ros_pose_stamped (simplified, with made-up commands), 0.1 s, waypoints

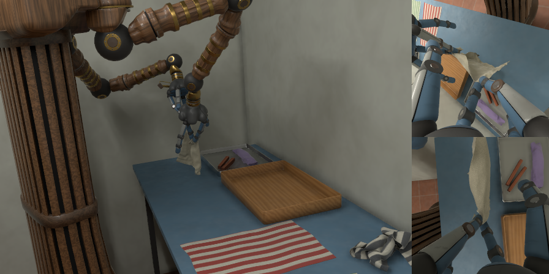R 499 -70 237, 17 36 -92, 33 -90 -30, 0, tips 0 -5 181, 116 0 177, -3 12 184, -116 0 177. L 581 96 304, -21 -45 -87, -73 66 -17, 0, tips 0 9 182, 123 0 175, 0 -7 182, -116 0 177. Base. Camera -579 -1548 725, 59 76 -26, 77 -63 -8
right_pose: {position: {x: 0.4986, y: -0.0698, z: 0.2373}, orientation: {x: -0.967, y: -0.150, z: -0.115, w: 0.171}}
right_gripper: {position: 0.0000}
right_thumb: {thumb_x: 0.0000, thumb_y: -0.0049, thumb_z: 0.1814}
right_index: {index_x: 0.1160, index_y: 0.0000, index_z: 0.1765}
right_middle: {middle_x: -0.0032, middle_y: 0.0117, middle_z: 0.1840}
right_ring: {ring_x: -0.1160, ring_y: 0.0000, ring_z: 0.1765}
left_pose: {position: {x: 0.5806, y: 0.0955, z: 0.3042}, orientation: {x: 0.370, y: -0.892, z: 0.175, w: 0.190}}
left_gripper: {position: 0.0000}
left_thumb: {thumb_x: 0.0000, thumb_y: 0.0095, thumb_z: 0.1820}
left_index: {index_x: 0.1226, index_y: 0.0001, index_z: 0.1749}
left_middle: {middle_x: -0.0003, middle_y: -0.0069, middle_z: 0.1825}
left_ring: {ring_x: -0.1158, ring_y: 0.0002, ring_z: 0.1766}
base: {forward: 0.0000, left: 0.0000, turn_left: 0.000}

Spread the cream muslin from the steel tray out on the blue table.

right_pose: {position: {x: 0.4994, y: -0.0675, z: 0.2283}, orientation: {x: -0.969, y: -0.129, z: -0.114, w: 0.175}}
right_thumb: {thumb_x: 0.0000, thumb_y: 0.0168, thumb_z: 0.1690}
right_index: {index_x: 0.1160, index_y: 0.0000, index_z: 0.1764}
right_middle: {middle_x: 0.0002, middle_y: -0.0223, middle_z: 0.1630}
right_ring: {ring_x: -0.1157, ring_y: 0.0000, ring_z: 0.1767}
left_pose: {position: {x: 0.5803, y: 0.0961, z: 0.3038}, orientation: {x: 0.372, y: -0.891, z: 0.175, w: 0.191}}
left_gripper: {position: 0.0005}
left_thumb: {thumb_x: 0.0000, thumb_y: -0.0146, thumb_z: 0.1674}
left_index: {index_x: 0.1296, index_y: 0.0001, index_z: 0.1704}
left_middle: {middle_x: 0.0000, middle_y: 0.0244, middle_z: 0.1633}
left_ring: {ring_x: -0.1162, ring_y: 0.0002, ring_z: 0.1763}
base: {forward: -0.0003, left: -0.0001, turn_left: 0.001}
